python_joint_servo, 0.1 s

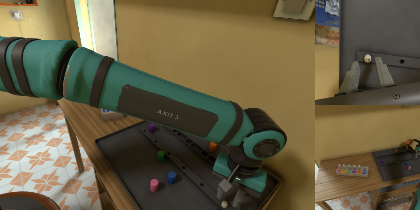R joints 43 21 87 0 72 -59, 638 -543 828, 0 0 -100, -27 96 0, 31. Camera 289 -605 1278, 60 61 -51, 73 -68 5
arm.servo_j([0.756, 0.361, 1.520, 0.003, 1.256, -1.030])
arm.gripper.move(0.031)

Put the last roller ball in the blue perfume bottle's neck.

arm.servo_j([0.753, 0.359, 1.522, 0.003, 1.256, -1.028])
